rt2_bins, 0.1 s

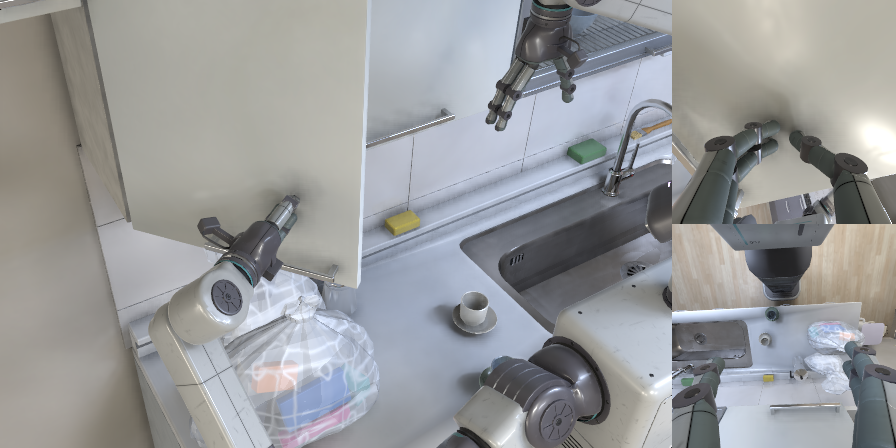R 339 15 777, 0 0 -100, 0 100 0, 126, tips 0 -75 146, 12 74 147, -12 74 147. L 378 437 708, 61 -79 -9, -30 -34 89, 10, tips 0 14 145, 12 -13 146, -12 -14 147. Camera -436 845 1440, 66 -40 -64, -51 -86 1

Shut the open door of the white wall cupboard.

0 128 128 128 128 128 128 0 128 128 128 128 128 128 128 128 128 140 115 128 130 130 141 233 128 128 128 128 128 128 128 128 128
